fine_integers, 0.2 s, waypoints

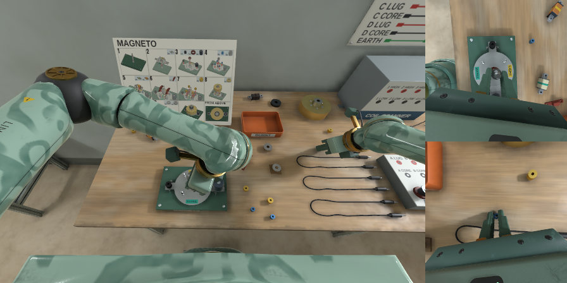R 475 -396 19, 40 9 -91, 24 -97 0, 11. L 330 57 86, 12 40 -91, 96 -28 0, 20. Base. Head 0 55. Camera 140 0 538, 57 0 -82, 0 -100 0
47459,-39569,1906,-30039,-3623,-6536,1053,32958,5715,8551,-22711,-17081,-5023,2044,0,0,0,5,9616

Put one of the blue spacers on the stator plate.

47496,-39563,1874,-30042,-3624,-6530,26,32995,5703,6514,-22751,-17109,-5016,0,0,3,0,12,9609
